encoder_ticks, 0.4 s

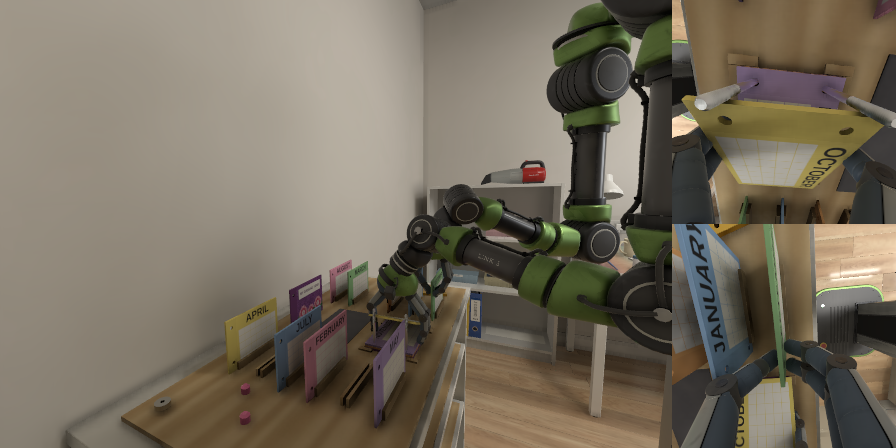R joints -36 -9 123 -28 -84 -151, 398 -68 91, 0 -14 -99, -100 0 0, 2, tips 0 -11 146, 12 8 147, -12 8 147. L joints -24 -9 113 -16 -67 -154, 446 84 35, 1 -2 -100, 100 1 1, 91, tips 0 55 145, 12 -53 146, -12 -54 146. Torso joints 644. Base. Camera 241 731 357, 48 -87 -11, -88 -48 -3
1633,1947,3442,1732,1097,330,2,0,-11,146,12,8,147,-12,8,147,1771,1950,3332,1862,1283,300,91,0,55,145,12,-53,146,-12,-54,146,644,0,0,2048

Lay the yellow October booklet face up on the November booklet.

1632,1947,3442,1731,1096,331,0,0,7,137,12,-6,141,-12,-3,141,1773,1947,3325,1862,1294,302,106,0,65,146,12,-62,147,-12,-64,147,644,0,0,2048
